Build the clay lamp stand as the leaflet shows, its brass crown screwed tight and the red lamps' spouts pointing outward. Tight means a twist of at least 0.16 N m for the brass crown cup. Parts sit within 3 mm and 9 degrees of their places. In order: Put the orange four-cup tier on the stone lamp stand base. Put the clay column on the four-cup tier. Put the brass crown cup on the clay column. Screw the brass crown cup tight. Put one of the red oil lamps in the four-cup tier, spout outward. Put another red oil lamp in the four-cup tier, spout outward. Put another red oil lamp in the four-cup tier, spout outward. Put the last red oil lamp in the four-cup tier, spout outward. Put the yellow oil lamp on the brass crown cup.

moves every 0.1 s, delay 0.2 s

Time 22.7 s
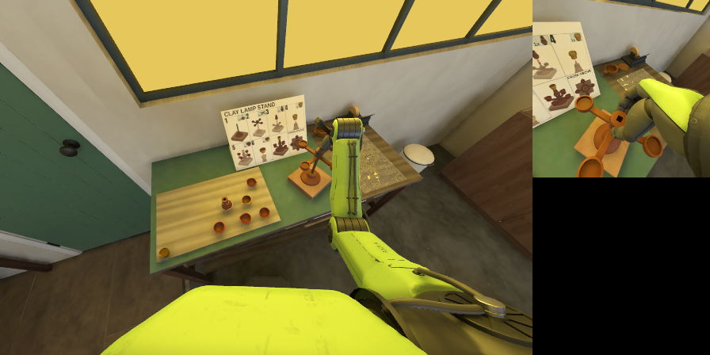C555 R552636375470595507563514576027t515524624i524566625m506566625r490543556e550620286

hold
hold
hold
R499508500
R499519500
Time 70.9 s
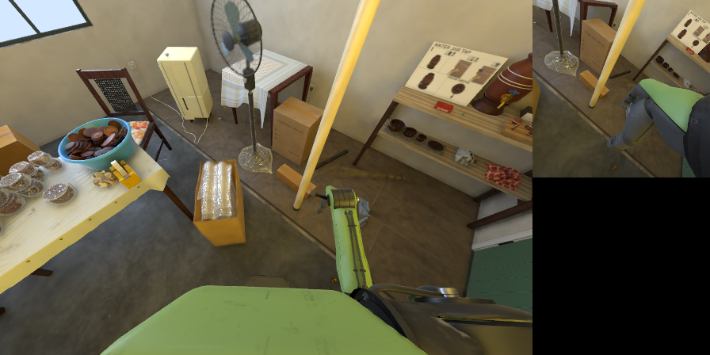C555 R558675334484599494553514584045t515505625i515588626m506543574r490540566e554635243

R542513484496530502500
R542513480497530500500
R541513478497529499500
R541513474497529498500
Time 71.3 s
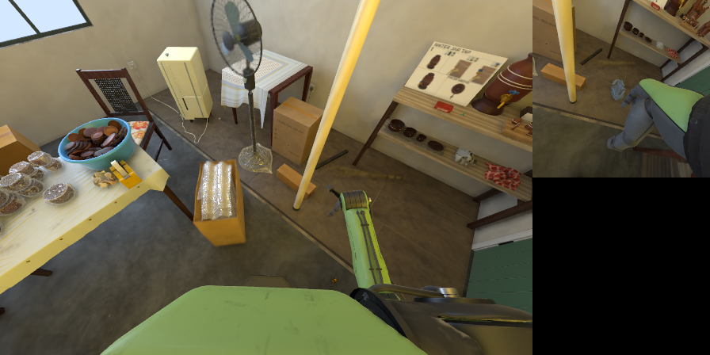C555 R575681329477597497582521552045t515505625i515588626m506543574r490540566e565632243

R541513471498530497500
R541513467498530496500
R540513464498530495500
R539512461498529493500
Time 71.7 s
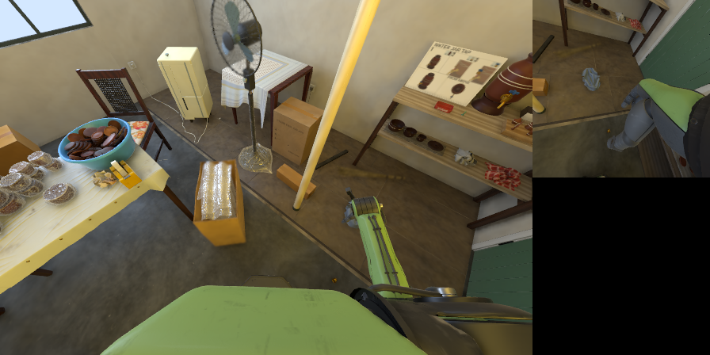C555 R591686318479598503597521512045t515505625i515588626m506543574r490540566e573629239

R539511458498529492500
R538509454499528490500
R536507451499527489500
R531505455498524489500
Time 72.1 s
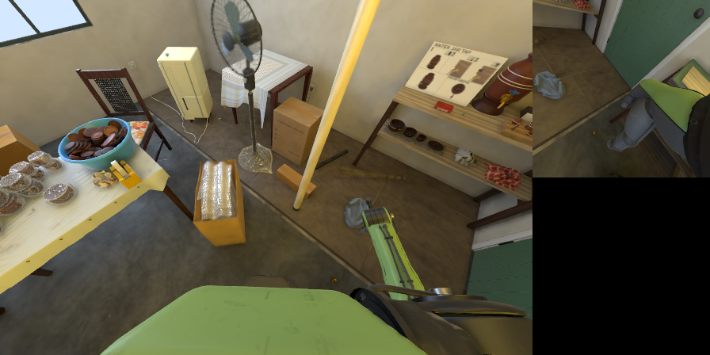C555 R606691305488599507596513475045t515505625i515588626m506543574r490540566e580626234

R525503461498519491500
R518502472499513493500
R512501481499509495500
R506500490
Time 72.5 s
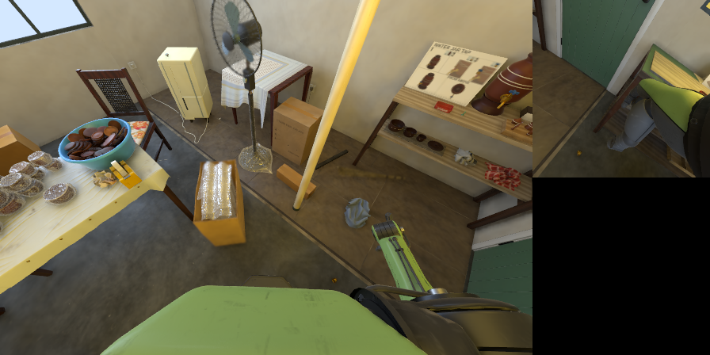C555 R622695284507600506579498439045t515505625i515588626m506543574r490540566e584622228

hold
R500499500500500500500
hold
hold
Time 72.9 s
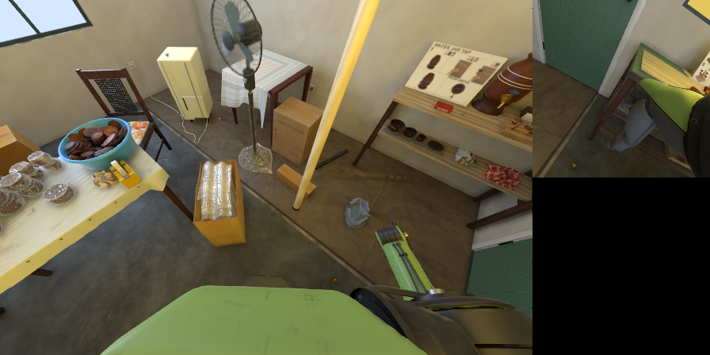C555 R625695278512599504574494433045t515505625i515588626m506543574r490540566e586621227

R500501500
R500504500e500504499
R499508500e500509499
R499512500e500513499
R500515500e500515500
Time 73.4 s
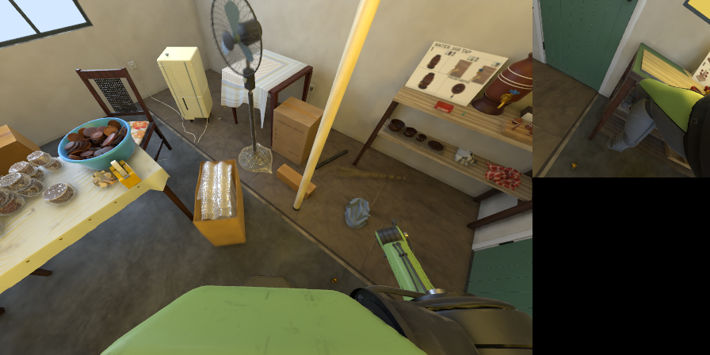C555 R625695278512599504574494433045t515505625i515588626m506543574r490540566e586621227

R500518500e500518500
R499520500e500520500
R499523500e499522501
R500526500e499523501
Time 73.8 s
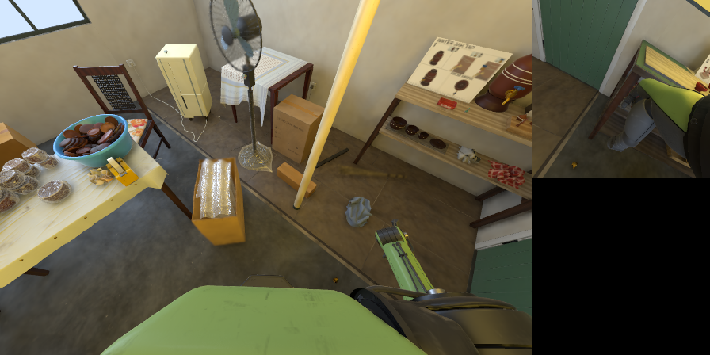C555 R625696278512599504574494433045t515505625i515588626m506543574r490540566e586621227

R500527501e499524501
R499525501e499523501
R499523500e500523500
R500523500e500523500
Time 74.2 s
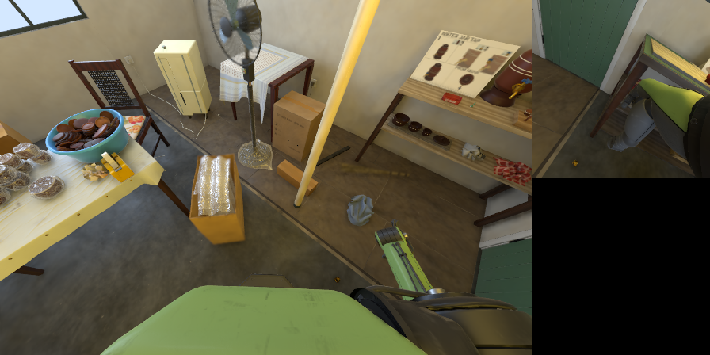C555 R625697278512599504574494433045t515505625i515588626m506543574r490540566e585620227

R500523500e500522500
R500524500e500523500
R499524500e500523500
R499523500e500523500
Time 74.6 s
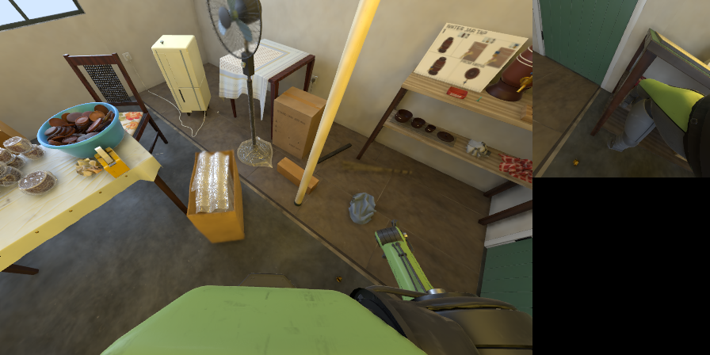C555 R625697278512599504574494433045t515505625i515588626m506543574r490540566e585620227

R499523500e500523500
R500524500e500523500
R500524500e500523501
R500522501e500523500
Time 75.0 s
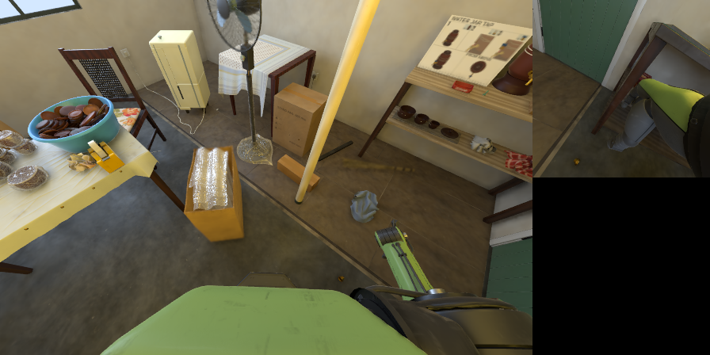C555 R625697278512599504574494433045t515505625i515588626m506543574r490540566e585620227

R499522501e500523500
R500524500e500523500
R500525500e499523500
R500525500e499523500
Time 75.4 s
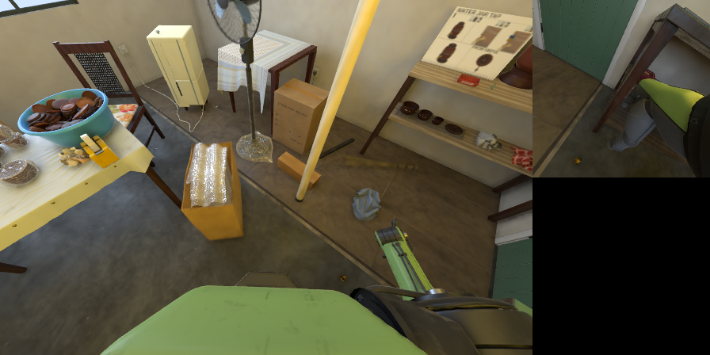C555 R625696278512599504574494433045t515505625i515588626m506543574r490540566e585620227

R499522500e500523500
R499522500e500522500
R500523500e500523500
R500524500e500523500
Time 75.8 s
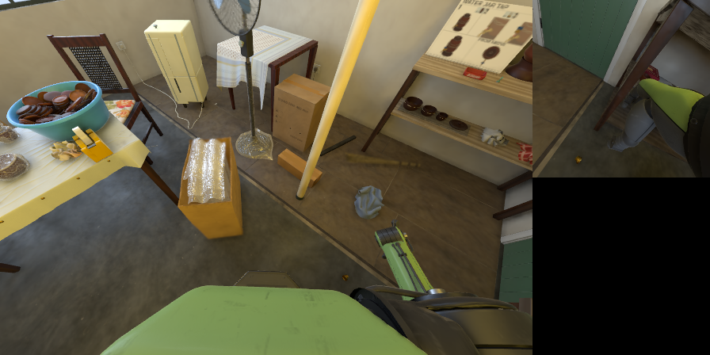C555 R625696278512599504574494433045t515505625i515588626m506543574r490540566e585620227

R500523501e500523500
R499524501e499523500
R499524500e500523500
R500524500e500523500
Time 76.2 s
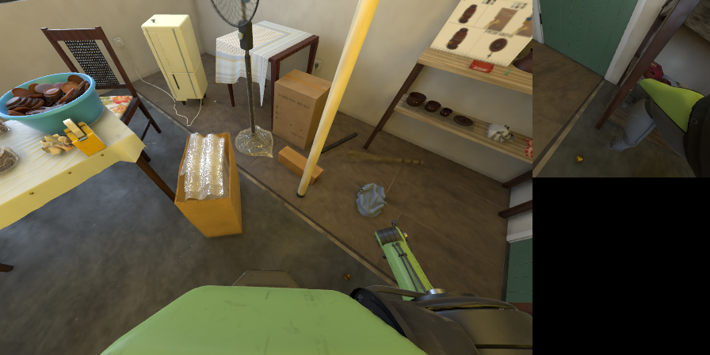C555 R625696278512599504574494433045t515505625i515588626m506543574r490540566e585620227

R500524500e500523500
R500524500e500523500
R499523500e500523500
R500522500e500522500
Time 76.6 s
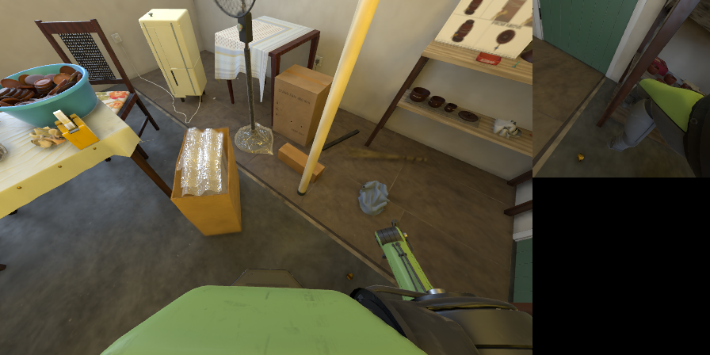C555 R625697278512599504574494433045t515505625i515588626m506543574r490540566e585620227

R500523500e500523500
R500523500e500523500
R499523500e500523500
R499521500e500522499
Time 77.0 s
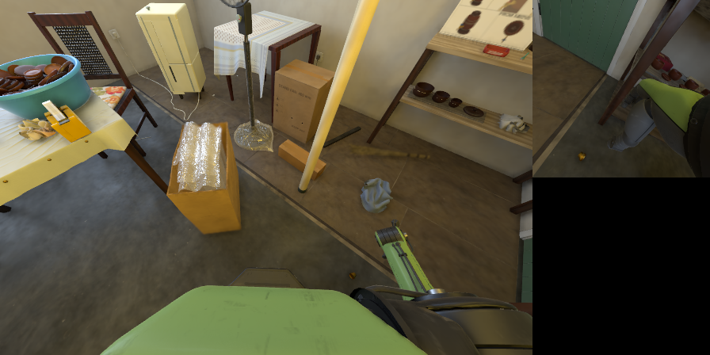C555 R625696278512599504574494433045t515505625i515588626m506543574r490540566e585620227

R500518500e501521499
R500515500e501517499
R500511500e501513500
R500508500e500508500
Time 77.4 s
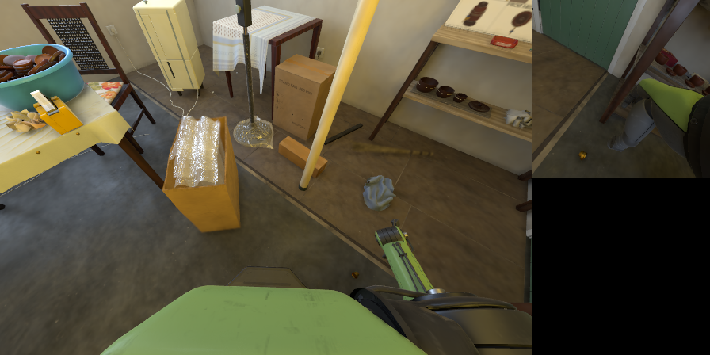C555 R625695278512599504574494433045t515505625i515588626m506543574r490540566e586621227

Re501504500
hold
hold
hold
